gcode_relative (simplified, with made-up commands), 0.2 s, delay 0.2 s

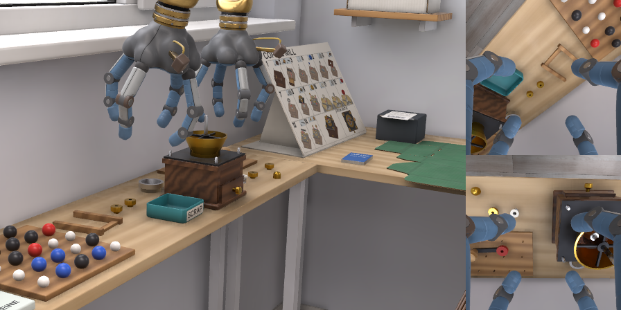R 548 -14 166, 1 2 -100, 78 63 2, 101, tips 0 -61 179, 60 0 179, 0 60 179, -61 0 179. L 580 327 200, 24 -3 -97, 10 99 0, 102, tips 0 61 179, 61 0 179, 0 -60 179, -60 0 179. Camera 7 1529 461, 32 -92 -23, -94 -33 4

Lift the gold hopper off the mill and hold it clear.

T1 G91 G1 X6.1 Y33.8 Z15.0 A-0.5 B-0.2 C0.5 S101.7
T2 G91 G1 X0.6 Y0.1 Z-0.6 A0.0 B-0.2 C-0.2 S102.2
